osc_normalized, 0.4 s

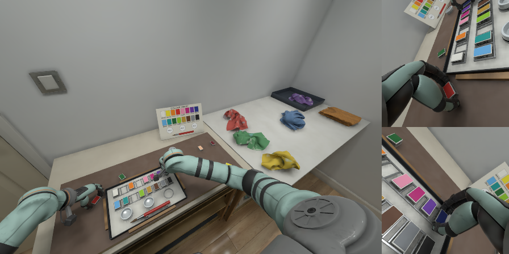R 508 -151 38, 0 0 -100, 100 1 0, 27, tips 13 20 105, 18 59 105, 4 60 105. L 513 145 34, 0 0 -100, -71 71 0, 37, tips 13 -15 104, 18 -64 105, 4 -64 106. Base. Camera 113 -43 627, 67 -41 -62, -49 -87 4

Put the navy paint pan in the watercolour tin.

[-0.001, 0.000, -0.002, 0.000, 0.000, 0.000, 0.17, 0.001, -0.041, 0.005, 0.001, 0.037, -0.003, 0.000, 0.034, -0.001, 0.003, -0.003, -0.011, 0.000, 0.000, 0.000, 0.32, 0.001, -0.022, -0.003, 0.000, 0.017, -0.003, -0.003, 0.011, 0.000, 0.000, 0.000, 0.000]
